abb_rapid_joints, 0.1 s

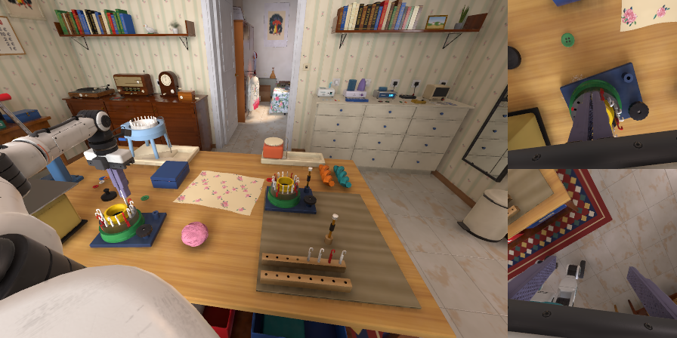R joints 129 46 -101 93 -62 107 -132, 432 -250 384, 0 0 -100, 0 -100 0, 128. L joints 106 102 -103 55 86 -90 -11, 199 781 130, 0 0 -100, 58 -82 0, 3. Torso joints 380. Base. Head 46 32. Camera 133 64 572, 59 61 -52, 72 -70 0
T_ROB_R: MoveAbsJ [129.3,46.1,-100.5,92.6,-61.8,106.7,-131.8], vmax, fine, tool0;
T_ROB_R: g_MoveTo 128.0;
T_ROB_L: MoveAbsJ [106.3,102.1,-103.1,55.1,85.5,-90.3,-11.4], vmax, fine, tool0;
T_ROB_L: g_MoveTo 2.8;
Set_torso [380.4];
Set_base [0.0,0.0,0.0];
Set_head [45.7,31.6];

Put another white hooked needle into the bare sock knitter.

T_ROB_L: MoveAbsJ [106.1,102.1,-104.3,55.1,86.4,-89.1,-11.4], vmax, fine, tool0;
T_ROB_L: g_MoveTo 0.0;
Set_head [45.6,31.7];
